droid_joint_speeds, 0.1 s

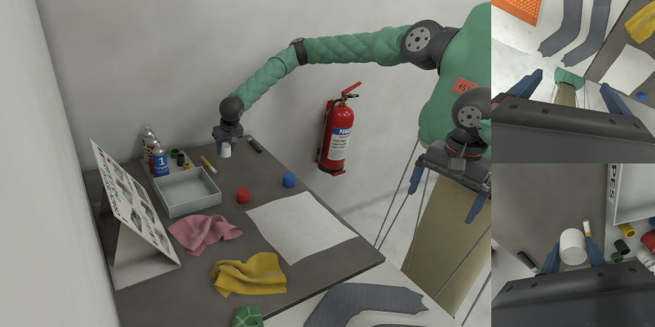R joints 23 75 -40 108 59 -87 122, 615 -620 120, -2 -26 -97, 100 -5 0, 44. L joints 80 53 -75 138 -89 99 -86, 518 168 384, 0 0 -100, 18 -98 0, 110. Torso joints 857. Base. Camera 1175 442 838, -44 -71 -55, -86 51 3

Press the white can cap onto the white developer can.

[0.34, -0.03, -0.06, -0.35, 0.11, -0.09, -0.36, 0.68, 0.00, 0.00, 0.00, 0.01, 0.00, 0.00, 0.00, 0.00, 0.000, 0.000, 0.000, 0.00]
